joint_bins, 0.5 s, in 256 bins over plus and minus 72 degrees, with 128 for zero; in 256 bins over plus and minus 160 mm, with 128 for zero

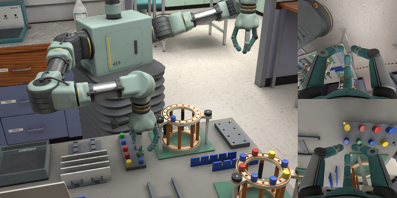R joints 86 35 -87 107 -129 112 82, 475 -145 70, 0 0 -100, -69 72 0, 25, tips 0 -20 146, 18 11 147, -18 10 147. L joints 120 74 -89 111 -134 152 60, 361 417 269, 0 0 -100, 14 99 0, 22, tips 0 19 147, 16 -10 146, -16 -9 147. Torso joints 294. Base. Camera 1258 -588 730, -76 46 -47, 53 85 -3

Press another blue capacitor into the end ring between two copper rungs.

123 129 126 127 125 123 127 45 128 128 128 128 128 128 128 128 128 128 128 128 128 128 128 128 39 128 128 128 128 128 128 128 128 128 128 128 128 128
